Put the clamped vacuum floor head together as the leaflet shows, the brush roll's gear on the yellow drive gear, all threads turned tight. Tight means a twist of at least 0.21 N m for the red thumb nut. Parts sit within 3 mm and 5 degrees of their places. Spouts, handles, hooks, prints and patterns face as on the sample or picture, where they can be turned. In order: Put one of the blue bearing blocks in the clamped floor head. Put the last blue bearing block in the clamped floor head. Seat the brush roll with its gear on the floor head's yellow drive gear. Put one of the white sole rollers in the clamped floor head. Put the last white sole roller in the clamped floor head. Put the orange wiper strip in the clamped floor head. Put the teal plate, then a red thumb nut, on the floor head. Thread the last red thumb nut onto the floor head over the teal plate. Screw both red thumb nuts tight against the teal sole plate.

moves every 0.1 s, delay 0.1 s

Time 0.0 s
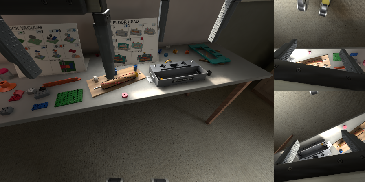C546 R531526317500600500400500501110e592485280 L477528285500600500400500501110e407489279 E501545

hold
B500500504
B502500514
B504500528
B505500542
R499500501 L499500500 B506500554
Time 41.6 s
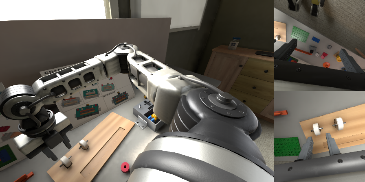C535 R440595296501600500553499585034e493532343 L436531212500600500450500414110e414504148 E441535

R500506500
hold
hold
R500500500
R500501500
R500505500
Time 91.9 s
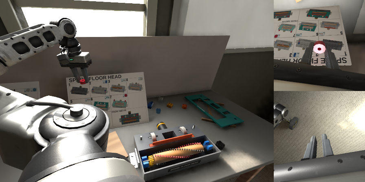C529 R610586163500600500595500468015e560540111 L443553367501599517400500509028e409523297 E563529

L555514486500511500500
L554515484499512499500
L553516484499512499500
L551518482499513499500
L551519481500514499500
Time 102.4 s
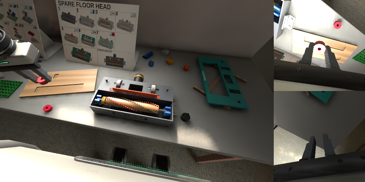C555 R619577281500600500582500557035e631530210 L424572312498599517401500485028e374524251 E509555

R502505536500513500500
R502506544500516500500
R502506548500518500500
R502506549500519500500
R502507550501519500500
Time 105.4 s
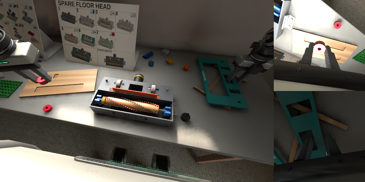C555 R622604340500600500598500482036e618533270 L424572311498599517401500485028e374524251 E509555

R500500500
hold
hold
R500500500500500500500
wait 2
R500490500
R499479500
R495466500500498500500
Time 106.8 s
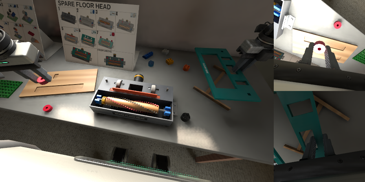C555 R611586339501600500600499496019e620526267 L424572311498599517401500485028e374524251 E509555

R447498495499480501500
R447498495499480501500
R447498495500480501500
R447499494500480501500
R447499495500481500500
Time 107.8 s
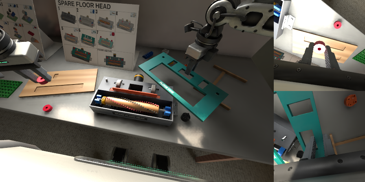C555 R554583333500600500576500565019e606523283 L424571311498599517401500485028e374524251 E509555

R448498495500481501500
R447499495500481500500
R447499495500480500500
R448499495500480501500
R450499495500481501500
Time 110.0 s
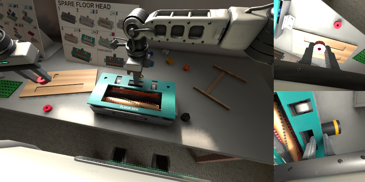C555 R502590328500600500519500598019e569527300 L424572311498599517401500485028e374524251 E509555

R501505500
R501505500
R500505500
R500505500
R500505500
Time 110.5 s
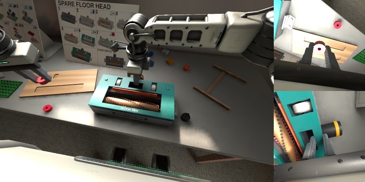C555 R502593328500600500519500598019e568528300 L424572311498599517401500485028e374524251 E509555

R500505500
hold
hold
R500501499500500500513
hold
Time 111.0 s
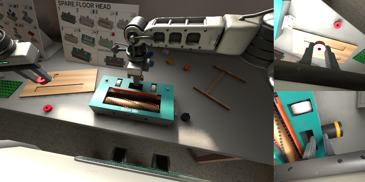C555 R502594328500600500519500598022e568529300 L424572312498599517401500485028e374524251 E509555

R500501500
hold
hold
hold
R500490500 L506500500
R501480500 L515501501500501500500
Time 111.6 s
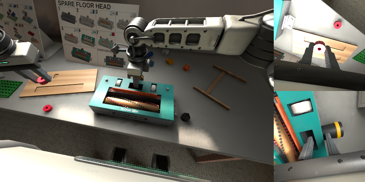C555 R503595328500600500519500598032e568529300 L424572311498599517401500485028e374524251 E509555

R510473497500497500500 L529503502500502500500
R521472494500492500500 L541504502500502500500
R535479490500487500500 L550504502500502500500
R545490487500483500508 L554505503500503500500
R549497485500481500500 L555505503500503500500
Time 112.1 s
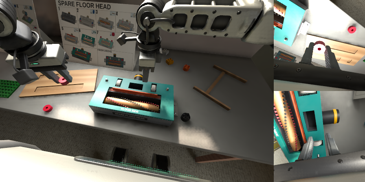C555 R513583325500600500505500600032e578523298 L443573313498599517401500489028e379532270 E509555

R550499485500480500500 L555505503500503500500e541518557
R550500485499480499500 L556505503500503499500e543505551
R550500485499481499500 L556505503500503499500e546492546
R550500485499481500500 L555505502500503499500e547486540
R550500485500480500500 L555505502500503500500e548491535
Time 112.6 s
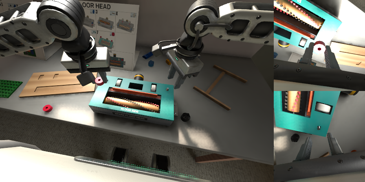C555 R540582317500600500469500595040e602523286 L473576314499599517400500494028e400539299 E509555

R550500485500480500500 L555505502500503499500e553491530
R550501485500481499500e533502461 L555505503500503499500e552490525
R550500485499481499500e529500459 L555504503500504500500e554495519
R550499486500480500500e526499458 L555504503e555498515
R550501485500480500500 L555507502500503499500e552500510
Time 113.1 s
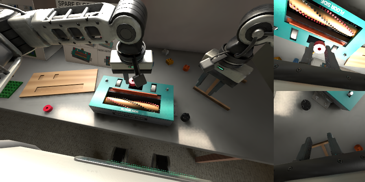C555 R567582309500600500438500578040e621524266 L502579316499599516400499500028e428534315 E509555

R549500486500481499500 L554505503500503499500e552502505
R547499486499481499500 L551505502500503499500e549503501
R544500487499483499500 L547506502500503499500e544502498
R537502489500486500500 L537511502e534503497
R529500492500488500500 L527512502500502499500e526506496
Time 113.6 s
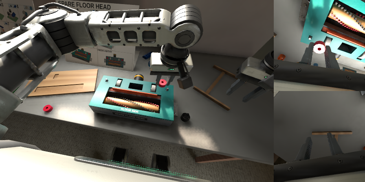C555 R591582302500600500416500554040e630525243 L529582317500599516400500504028e455534317 E509555

R519499494500492500500 L514512501e514507497
R511499497500495499500 L505510500
R505501499 L500507500
L499504500500500500500
R500500500
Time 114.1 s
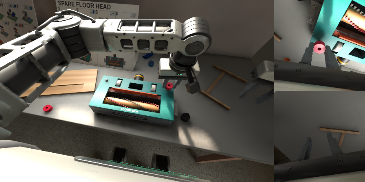C555 R599582300500600500410500544040e632526235 L534587317502599516400501505028e462537316 E509555

L500501500
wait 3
L500501500
L500502500
L500503500
L500504500
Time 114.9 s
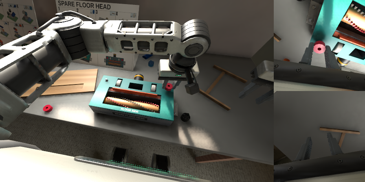C555 R599582300500600500410500545040e632526236 L534588317501599516400500505028e462538316 E509555

L500505500
L500505500
L500504500
L500504500
L500503500
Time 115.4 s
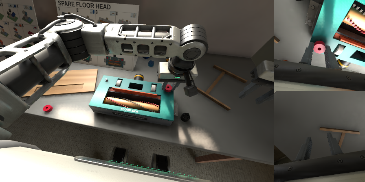C555 R599582300500600500410500545040e632526236 L534591317501599516400500505028e462539316 E509555

hold
hold
L500501500500500501512
hold
L500501500500500500500
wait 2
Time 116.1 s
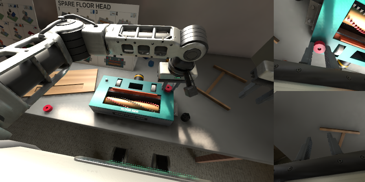C555 R599582300500600500410500545040e632526236 L534591317501599516400500505028e462539316 E509555

hold
L500501500
hold
hold
hold
L500490500
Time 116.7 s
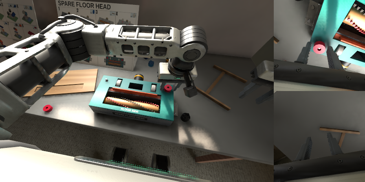C555 R599582300500600500410500545040e632526236 L534591317501599516400500505040e462539316 E509555

L498481500500499500500
L487477498500496500500
L473480497499493500500
L459487496498490500500e465495504
L450494494498487500500e457499502
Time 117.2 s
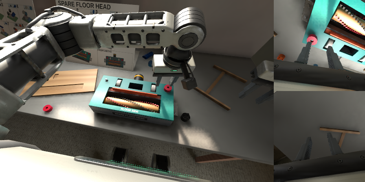C555 R599582300500600500410500545040e632526236 L526582316500599516400500498040e457536317 E509555

L446499493498486500500e450502499
L445502493498485500500
L445502494498485500500
L446503493497485500500
L446503493497486500500
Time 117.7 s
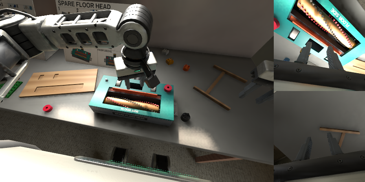C555 R599582300500600500410500545040e632526236 L498582313497599512404501472040e431537315 E509555

R499500500 L446502494498486500500
R494500501500498500500 L446502493498486500500
R487499503500495500500 L446502493498486500500
R476498507500490500500 L446502494498486499500e448493459
R465497510500485500500 L446502494498485499500e450489453
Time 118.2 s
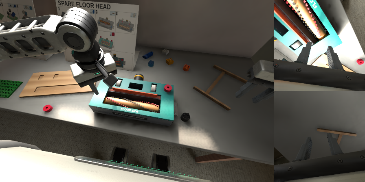C555 R595582301500600500408500540040e632526237 L469583309496600507414500449040e403538302 E509555

R457497511500482500500 L446502494498485499500
R454497512500481500500 L446502493498486499500
R453497513500481500500 L446502493498486499500
R453496513500481500500 L446502494498486499500
R454496513500481501500e478493540 L446502494498486499500
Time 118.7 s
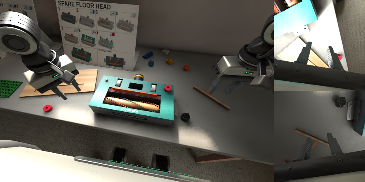C555 R572580307501600500400501508040e626524256 L441584306497600503431501428040e380532273 E509555

R454497513500480501500e476492538 L447502494499486499500
R453497513500480500500 L449505494499486499500
R453497512500481500500 L453509494499487499500
R455498512500482500500 L463516496499490499500
R459499511500483501500 L474521497499493500500
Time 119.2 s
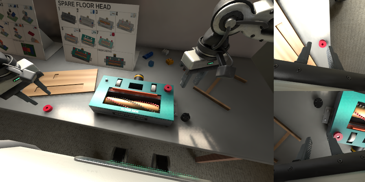C555 R547578313501600500404500472040e612522277 L414587302500600501451500413040e374524245 E509555

R467504509500486501500 L485523499500496500500
R476508506500490501500 L492522499500498500500
R487510503501495500500 L497517499
R496509502 L500511500
R500506500500500500500 L501505500
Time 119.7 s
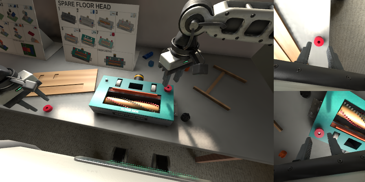C555 R534582317500600500411500455040e600523288 L408598302500600500455500411040e374523242 E509555

hold
R500500500
hold
R500500500500499500500 L500501500
R500504500500493500500 L500505501
R500509500500486500500 L500509501
R501513501500483500500 L500512501
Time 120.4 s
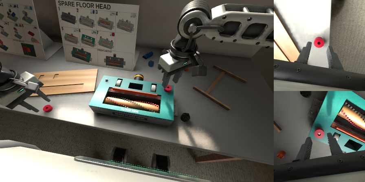C555 R534583317500600500413500451040e600524288 L408599302500600500455500411040e374523242 E509555

R501514501500482500500 L500514500
R500513500500481500500 L500513500
R500511500500481501500 L500512500
R500508500500483501500e500502500 L500509500
R500506500501486500500e500499500 L500506500e499504500
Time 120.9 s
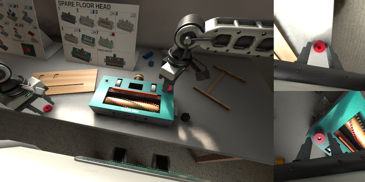C555 R534590317500600500434499425040e600528288 L408606302500600500455500411040e374524245 E509555

R500503500501492500500
R500501500500497500500
hold
R500500500500500500460 L500500500500500500460
hold
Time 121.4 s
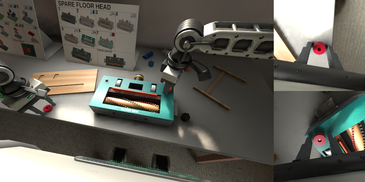C555 R534592317500600500445500417040e600528288 L408608302500600500455500411040e374525245 E509555

hold
hold
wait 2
L500490500
R500501500 L500479500
L501468501
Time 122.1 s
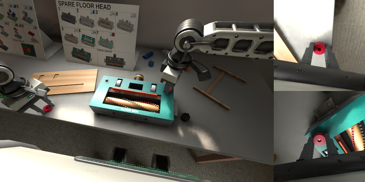C555 R534592317500600500445500417028e600528288 L408606302500600500455500411028e374525245 E509555

L504463502
L515461506500497500500
L527465512500493500500
L538475517500490500500
L545486520500488500500
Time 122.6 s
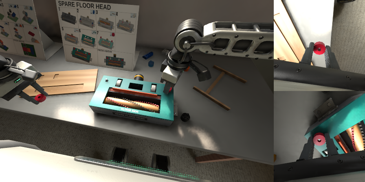C555 R534592317500600500445500417028e600528288 L414588305500600500460500409028e374525246 E509555

L548494521500488500500
L548497522500487499500
L548498522500487499500
L549499522500487500500
L549499521500487500500e531508552
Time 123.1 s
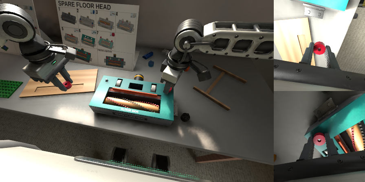C555 R534592317500600500445500417028e600528288 L439584316500600500481500402028e380532274 E509555

L548499521500488500500
L545500520501489500500
L540502518501489500500
L531506514500491499500
L523509509500494499500
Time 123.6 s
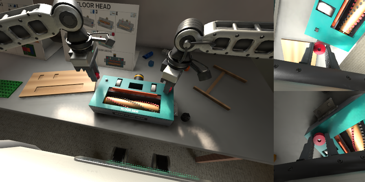C555 R534591317500600500445500417028e600528288 L463583327499600500503500400028e398536298 E509555

L512511505
L504509502
L500507500500500500500
L500504500
L500502500
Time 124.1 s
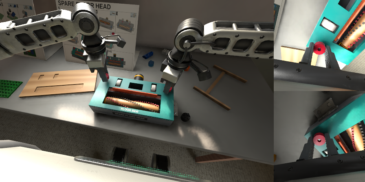C555 R534591317500600500445500417028e600528288 L469588329500600500508500400028e403539302 E509555

hold
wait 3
L499501501
L499503501
L500504500
L500505500
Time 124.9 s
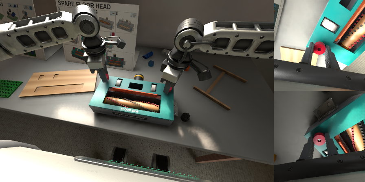C555 R534591317500600500445500417028e600528288 L469589329500600500508500400028e403539301 E509555

L500505500
L500505500
L500504500
L500504500
hold
